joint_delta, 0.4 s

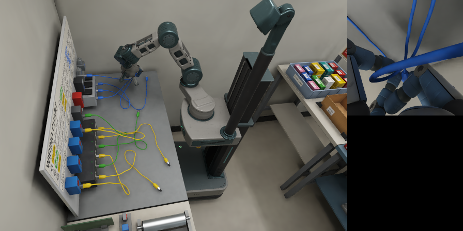R joints 70 -69 26 105 39 54 43, 436 -304 910, -21 -37 -91, 30 -91 30, 33, tips 0 -31 128, -24 0 98, 0 21 154, -21 0 155. Torso joints 569. Base. Camera 415 835 1916, -15 -62 -77, -99 12 10

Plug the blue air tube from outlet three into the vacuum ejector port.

R501499487507510507489485t500500500i500500500m500489495r511500495 B500500500
